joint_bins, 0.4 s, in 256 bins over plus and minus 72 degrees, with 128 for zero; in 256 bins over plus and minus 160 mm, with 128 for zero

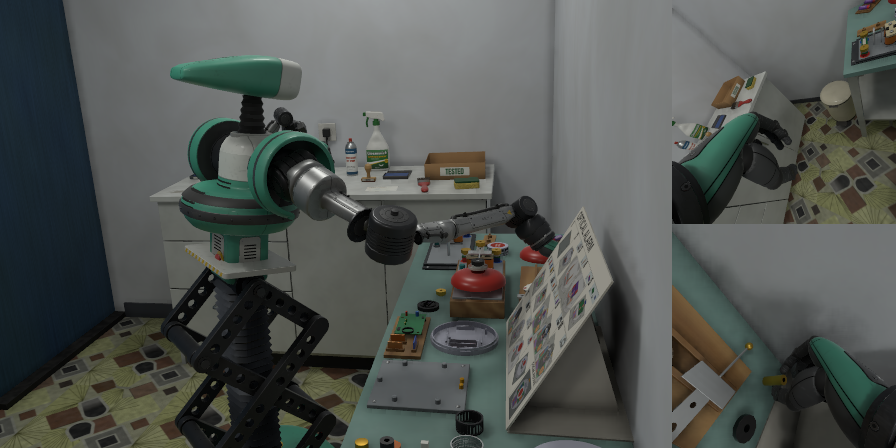R joints 25 72 -19 86 36 -71 41, 490 -612 43, -18 -23 -96, 78 -62 0, 11, tips 15 28 124, 15 66 125, 6 43 74, -10 40 66, -22 39 59. L joints 15 49 23 127 57 -100 11, 431 365 192, 0 1 -100, -100 9 0, 30, tips 15 -24 125, 24 -69 126, 6 -69 125, -10 -41 66, -21 -39 59. Torso joints 238. Base. Camera -628 -1562 648, 48 83 -28, 86 -51 -7

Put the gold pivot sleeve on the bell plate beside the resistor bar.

127 128 128 128 128 129 128 21 129 131 128 128 125 128 128 128 128 128 128 128 128 128 128 128 128 128 128 128 128 128 80 128 128 128 128 128 128 128 128 128 128 128 128 128 128 128 128 128 128 128
